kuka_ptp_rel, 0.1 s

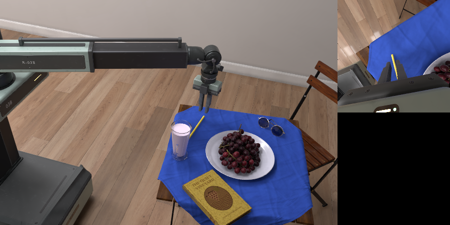R joints -21 335 -3 -92 -59, 846 293 761, -1 -7 -100, 99 -17 0, 17. Torso joints 517. Camera 1030 -951 1743, -21 75 -63, 95 29 4

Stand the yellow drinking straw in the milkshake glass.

SET_torso({t1 -11.4})
